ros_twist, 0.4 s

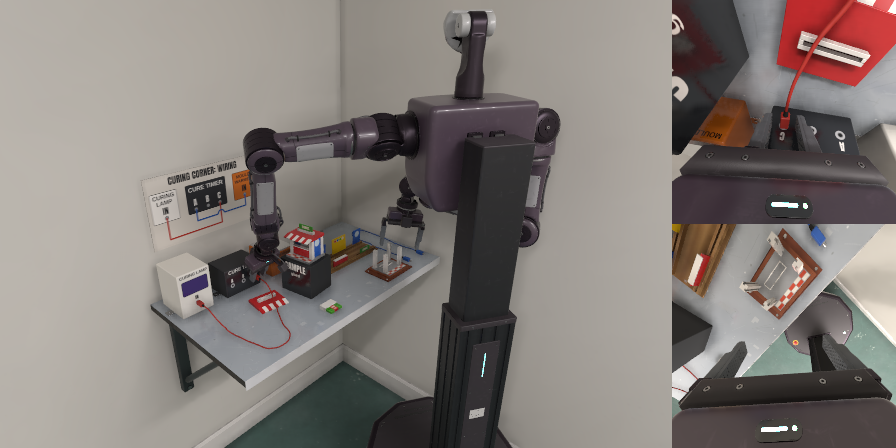R 268 84 151, 2 13 -99, -21 -97 -14, 110. L 353 559 51, 46 18 -87, -53 84 -11, 34. Base. Camera -1025 612 828, 89 -21 -40, -24 -97 -1

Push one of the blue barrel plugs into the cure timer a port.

right_twist: {linear: {x: 0.000, y: 0.000, z: 0.000}, angular: {x: 0.00, y: 0.00, z: 0.00}}
right_gripper: {position: 0.110}
left_twist: {linear: {x: -0.018, y: -0.007, z: 0.055}, angular: {x: -0.02, y: 0.00, z: 0.04}}
left_gripper: {position: 0.034}
cmd_vel: {linear: {x: 0.000, y: 0.000}, angular: {z: 0.000}}
